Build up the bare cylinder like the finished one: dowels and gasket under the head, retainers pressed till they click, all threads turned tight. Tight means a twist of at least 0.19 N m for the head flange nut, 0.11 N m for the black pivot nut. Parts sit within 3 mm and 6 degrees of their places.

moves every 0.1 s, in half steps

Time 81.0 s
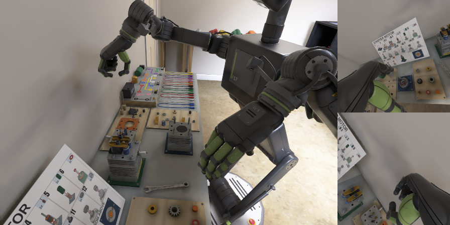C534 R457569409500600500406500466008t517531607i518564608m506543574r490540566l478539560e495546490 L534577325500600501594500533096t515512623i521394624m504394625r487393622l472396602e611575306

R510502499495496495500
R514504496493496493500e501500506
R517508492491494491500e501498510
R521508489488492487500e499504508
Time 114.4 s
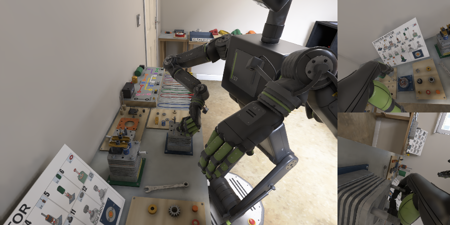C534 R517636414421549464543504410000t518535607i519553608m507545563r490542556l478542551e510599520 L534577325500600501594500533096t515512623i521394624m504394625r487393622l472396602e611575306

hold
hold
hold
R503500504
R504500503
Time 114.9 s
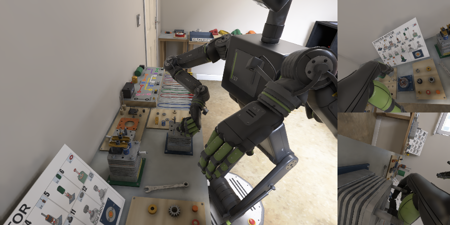C534 R517636414420547464543504410000t518535607i519553608m507545563r490542556l478542551e510600520 L534577325500600501594500533096t515512623i521394624m504394625r487393622l472396602e611575306

R504502503
R504502501
R502504502
R502504502t499503498i501496498r500501500
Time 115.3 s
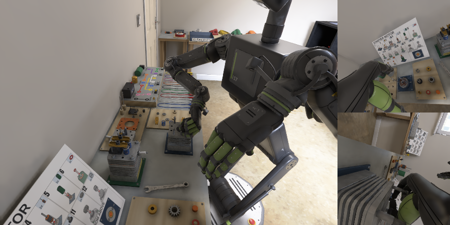C534 R517637414420548464543504410000t518535607i519553608m507545563r490542556l478542551e511600520 L534577325500600501594500533096t515512623i521394624m504394625r487393622l472396602e611575306

R503504504m500499501r500500501l501499501
Rm500499502
R503502504t500504498
Ri501496497
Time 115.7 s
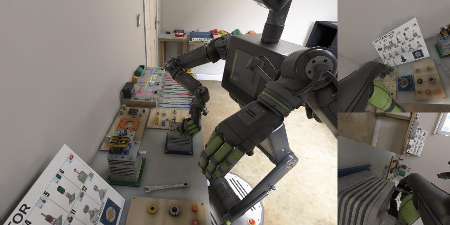C534 R518638414420548464543504410000t517535606i519553608m507544565r490542557l479541552e511600520 L534577325500600501594500533096t515512623i521394624m504394625r487393622l472396602e611575306

Rt501505498i501495497m500501499
Rr500501499l500501500
Rt501504498i500496498
Rt500501499i500499499m500499500r500500499l500500499
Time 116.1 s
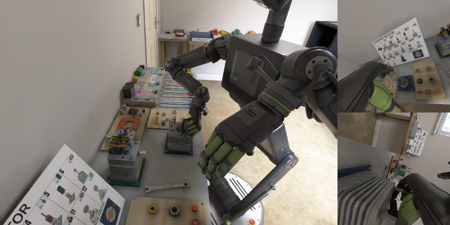C534 R518638414420548464543504410000t516535606i519553608m507545564r490543557l478542552e511601520 L534577325500600501594500533096t515512623i521394624m504394625r487393622l472396602e611575306

Rt500499500i500501500m500499501r500499500l500499500
Rt500496500i500503500
Rt500494500i500506500
R502498502t500494501i498514500m500500502r500498503l501499504
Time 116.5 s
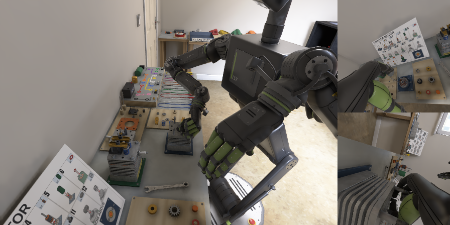C534 R518638415420548464543504410005t516530606i519557608m507544565r490542557l478541552e511601520 L534577325500600501594500533096t515512623i521394624m504394625r487393622l472396602e611575306

Rt501497500i498514500m500500503r500499506l501499503
Ri498512499m499500509r500500504l501498503
Ri499502500m499500509r500500503l500499504
Ri500497500m500500507r500500502
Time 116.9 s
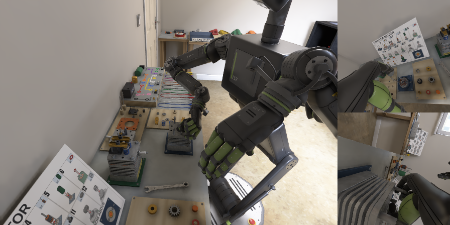C534 R518638414420548464543504410013t517528606i517569607m506543574r490540562l478539557e511601520 L534577325500600501594500533096t515512623i521394624m504394625r487393622l472396602e611575306

Rm500500502r500500502
Rm500500499r500500502l501500502
R500496502r500500502
R500490502r500500502e494492497
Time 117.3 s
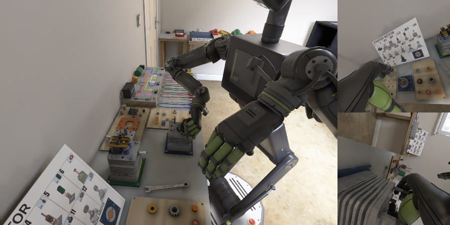C534 R518638414420547464543504410011t517528606i518566607m506543574r490540565l479539559e511601520 L534577325500600501594500533096t515512623i521394624m504394625r487393622l472396602e611575306

R500484502e492490497
R500482502e496492497
R500482502e496492499
R500482502e494492499
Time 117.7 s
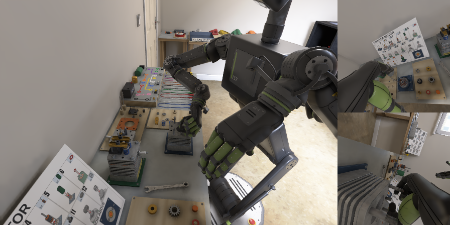C534 R518634414420547464543504410011t517528606i518566607m506543574r490540566l479539559e510599520 L534577325500600501594500533096t515512623i521394624m504394625r487393622l472396602e611575306

R503484504e494492497
R500488502501500496500
R500490502505498489500
R500494502506498487500
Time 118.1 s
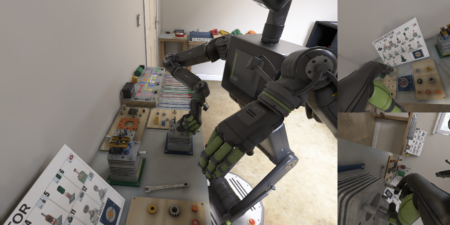C534 R518632414423552464544504410011t517528606i518566607m506543574r490540566l479539559e508596519 L534577325500600501594500533096t515512623i521394624m504394625r487393622l472396602e611575306

R500496502508498485500
R500494502508496483500
R498492502508496483500
R498494502510496483500
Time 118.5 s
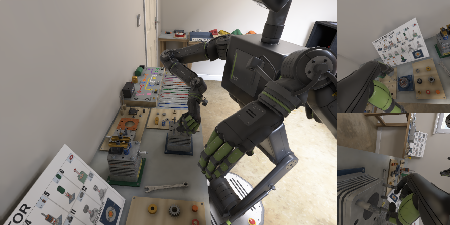C534 R518632414431564466547504412011t517528606i518566607m506543574r490540566l479539559e505590519 L534577325500600501594500533096t515512623i521394624m504394625r487393622l472396602e611575306

R498496500512496480500
R500496500511494478500
R500496502511494476500
R498498502513496476500
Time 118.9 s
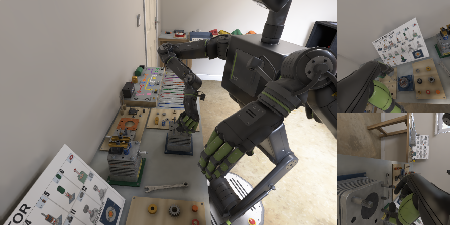C534 R518632414444577470551504414011t517528606i518566607m506543574r490540566l479539559e501581518 L534577325500600501594500533096t515512623i521394624m504394625r487393622l472396602e611575306

R498498502513496476500
R498496502513494474500e486444488
R500498502513494474500
R500498500513494476500
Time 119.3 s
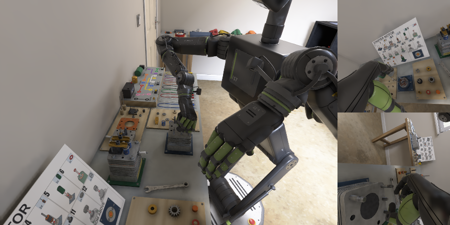C534 R518633415460589476556503417011t517528606i518566607m506543574r490540566l479539559e499570515 L534577325500600501594500533096t515512623i521394624m504394625r487393622l472396602e611575306

R500498500513494476500
R500498502513496476500
R500500502513496476500
R500500502511496476500e495474478
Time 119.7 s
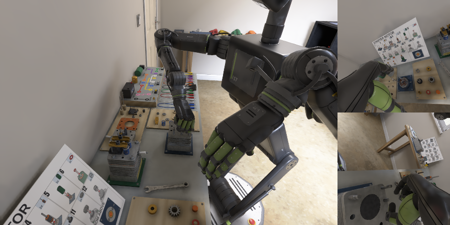C534 R518633414477596484559501419011t517528606i518566607m506543574r490540566l479539559e497561510 L534577325500600501594500533096t515512623i521394624m504394625r487393622l472396602e611575306

R500500502511496478500
R500500502512496480500
R500500502510494481500
R500502502508496483500
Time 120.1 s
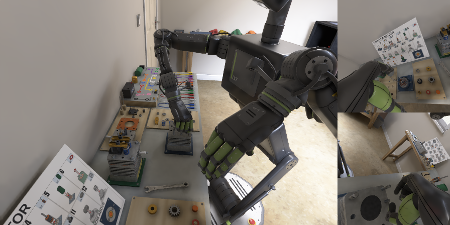C534 R518634415492599491562498421011t517528606i518566607m506543574r490540566l479539559e496561507 L534577325500600501594500533096t515512623i521394624m504394625r487393622l472396602e611575306

R503502504508498485500
R502502502506498487500
R500502502507496489500
R500500502503498494500e497500492
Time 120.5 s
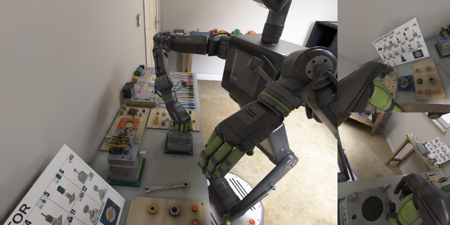C534 R518634415501600496563496423011t517528606i518566607m506543574r490540566l479539559e495564505 L534577325500600501594500533096t515512623i521394624m504394625r487393622l472396602e611575306

hold
hold
R502496502500500500500
Rt500505500i500495500
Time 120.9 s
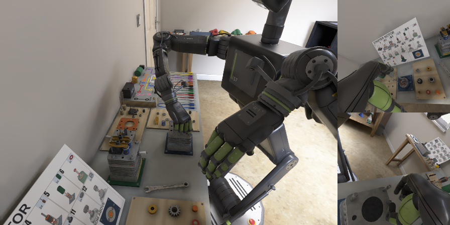C534 R519634415502600496563496423011t517528606i518566607m506543574r490540566l479539559e495564505 L534577325500600501594500533096t515512623i521394624m504394625r487393622l472396602e611576306

R500498502
hold
Ri500495500
Rt500501500i501495500
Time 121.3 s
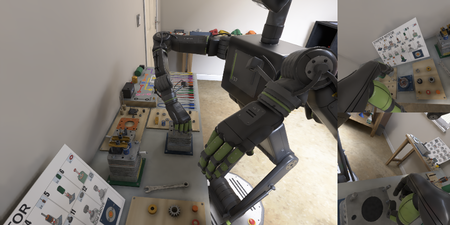C534 R519634415502600496563496423003t517533606i518560608m506543574r490540566l479539559e495564505 L534577325500600501594500533096t515512623i521394624m504394625r487393622l472396602e611576306

Rt500501500i501495500
Rt500502500i501495500
Rt500503500i500495500
Rt500503500i500495500
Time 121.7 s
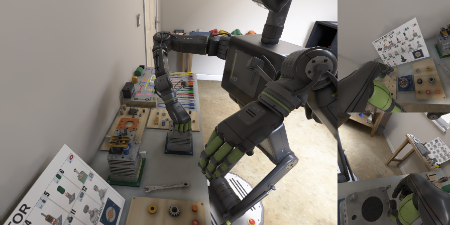C534 R519634415502600496563496422000t517536606i519554608m506543574r490540566l479539559e495564505 L534577325500600501594500533096t515512623i521394624m504394625r487393622l472396602e611576306

Rt500503500
Rt500503500
Rt500504500
Rt500504500
R503502504t500505500
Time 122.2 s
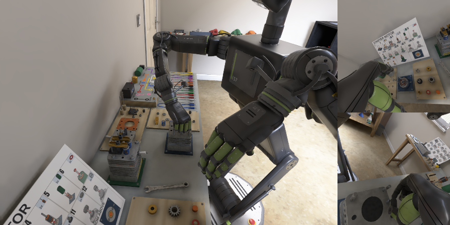C534 R519634415502600496563496422000t517540607i519552608m506543574r490540566l479539559e495564505 L534577325500600501594500533096t515512623i521394624m504394625r487393622l472396602e611576306

R502504502t501506496i502492495m500500499r500500499l500501499
R500504502500498500500t501503497i501495497m500500497r500500497l501500497
R500504502t500501498i500496498
R500506502m500500497r500500497l500500497
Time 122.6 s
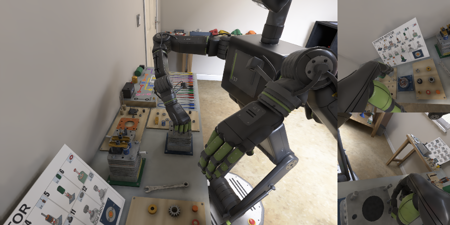C534 R519636415502600497564496423000t517540606i519551608m506543571r490540563l479539557e495564505 L534577325500600501594500533096t515512623i521394624m504394625r487393622l472396602e611576306

R500506502m500500497r500500497
R503506504i501498499r500501498l500501499
R503508504l500501499
R501508504t501502499
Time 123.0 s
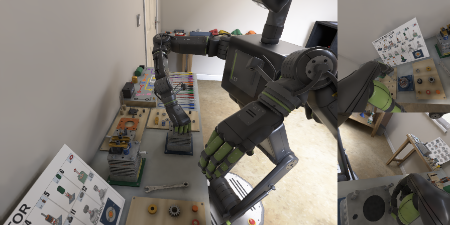C534 R519637415502600496564496423000t517540606i520551608m506543569r490541561l479540555e495565504 L534577325500600501594500533096t515512623i521394624m504394625r487393622l472396602e611576306

R501510504t502512493i502489492
R501512504t504522485i504480484m500501499r500500499
R501514504t506527478i506475477m500500497r499501498l500501498
Rt505526480i506476479r500500497
